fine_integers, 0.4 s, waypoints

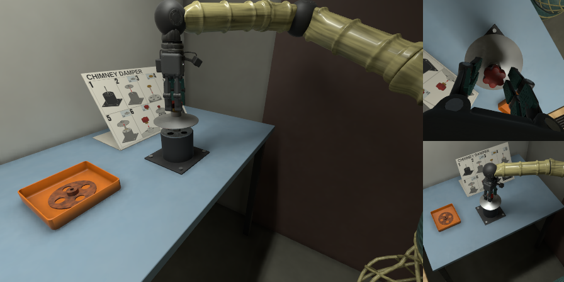R 792 -296 200, 0 0 -100, -16 99 0, 56. Camera 570 289 375, 15 -88 -45, -98 -18 3
79172,-29571,19951,-2533,31306,30,5618

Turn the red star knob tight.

79213,-29468,19982,-2228,31336,49,2722
